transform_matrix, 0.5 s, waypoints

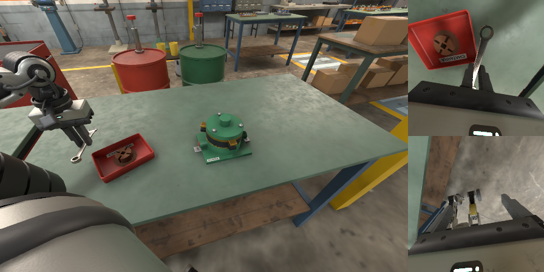R 342 -215 1067, 0 0 -100, 0 -100 0, 110. L 191 524 936, 2 1 -100, -76 66 -1, 13. Base. Head 34 43. Camera 109 47 1272, 61 41 -68, 56 -83 0
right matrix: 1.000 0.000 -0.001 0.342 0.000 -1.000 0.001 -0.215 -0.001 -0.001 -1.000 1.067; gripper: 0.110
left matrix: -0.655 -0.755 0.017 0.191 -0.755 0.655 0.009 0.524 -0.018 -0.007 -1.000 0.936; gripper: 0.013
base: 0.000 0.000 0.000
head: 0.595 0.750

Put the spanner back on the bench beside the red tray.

right matrix: 1.000 0.000 -0.001 0.342 0.000 -1.000 0.000 -0.215 -0.001 0.000 -1.000 1.067
left matrix: -0.574 -0.819 0.001 0.134 -0.819 0.574 0.003 0.561 -0.003 0.001 -1.000 0.897; gripper: 0.000
